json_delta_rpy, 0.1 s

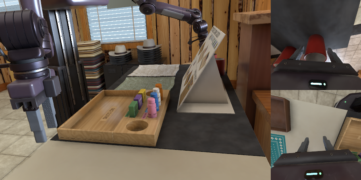R 333 -447 129, 0 0 -100, -51 86 0, 50. L 450 617 52, 34 -3 -94, 8 100 0, 84. Base. Camera 725 -691 341, -51 80 -33, 86 51 -9

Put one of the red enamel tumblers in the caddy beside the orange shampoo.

{"left": {"grip": 0.71}}
